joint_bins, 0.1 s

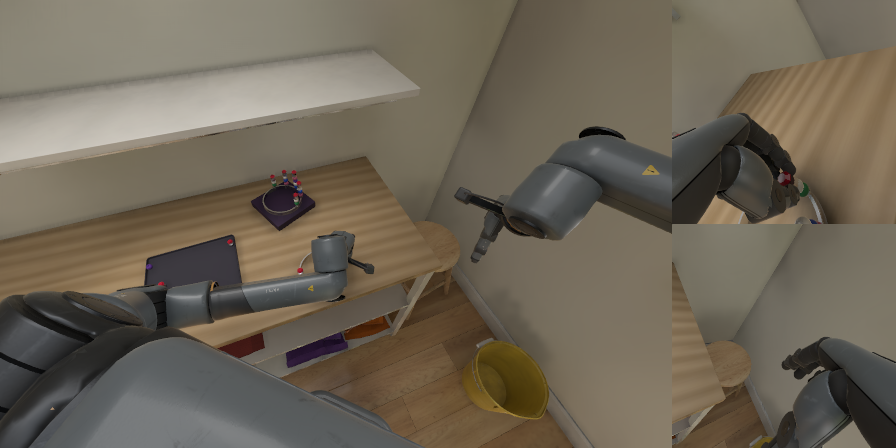R joints 70 71 -65 118 -125 81 -98, 520 -144 1074, 0 0 -100, 96 -28 0, 96, tips 17 -13 122, 29 106 123, 6 107 125, -18 107 121. L joints 10 41 -52 111 -3 -70 72, 494 148 848, 0 1 -100, -99 -14 0, 7, tips 17 -34 123, 25 -60 125, 6 -56 124, -13 -40 62. Torso joints 751. Camera 120 28 1500, 58 23 -78, 36 -93 0

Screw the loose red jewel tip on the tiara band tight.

128 128 128 128 128 128 128 255 128 128 128 128 128 128 128 128 128 128 128 128 135 144 124 130 152 156 95 0 128 127 128 128 129 128 128 129 128 128 128 127 128
